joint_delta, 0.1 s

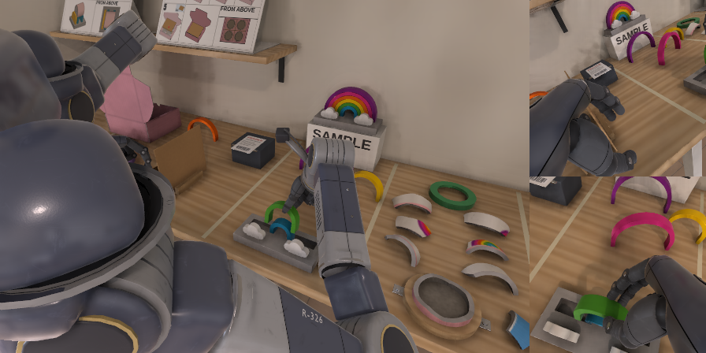R joints 21 54 -67 89 58 -74 39, 474 51 113, -35 33 -88, 88 43 -19, 18, tips 15 29 124, 24 62 125, 5 62 124, -10 42 56, -22 42 51. L joints 51 100 123 131 -86 -115 -168, 201 340 152, 34 -30 -89, -94 -17 -30, 48, tips 15 -16 124, 24 -79 126, 7 -78 125, -10 -40 66, -21 -39 59. Torso joints 567. Base. Camera 101 -403 576, 46 70 -55, 83 -56 -1

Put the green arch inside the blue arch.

R501495498496497505495486t503529489i498485494m500487494r500499501l500500500 Lt500500500i500500500l500500500 B500500500
